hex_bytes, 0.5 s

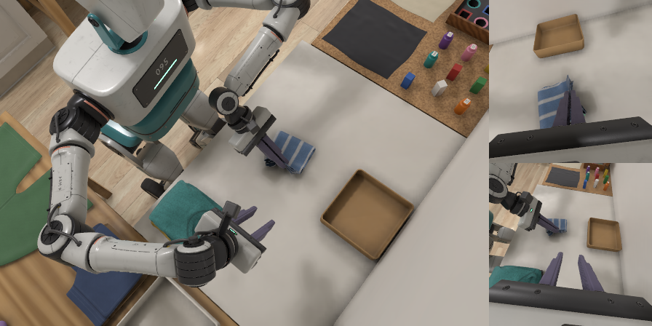R -50 852 184, 36 82 45, 77 1 -64, 39. L 4 1035 385, 54 76 -36, -63 9 -77, 4. Base. Camera 1065, -9 93 35, 100 10 0

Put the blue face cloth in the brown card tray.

800800800800800800B1B93C7346977CD7EB7DCFBE800800800
